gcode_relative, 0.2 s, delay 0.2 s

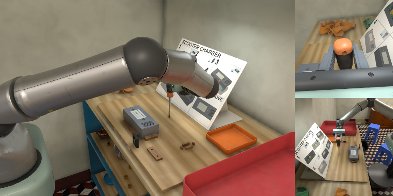R 644 160 992, 0 97 -25, 100 0 0, 33. Camera 119 -633 1391, 42 79 -45, 88 -47 1

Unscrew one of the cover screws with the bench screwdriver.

G91 G1 X-0.1 Y-0.2 Z-1.8 A-8.1 B0.3 C0.1 S29.6
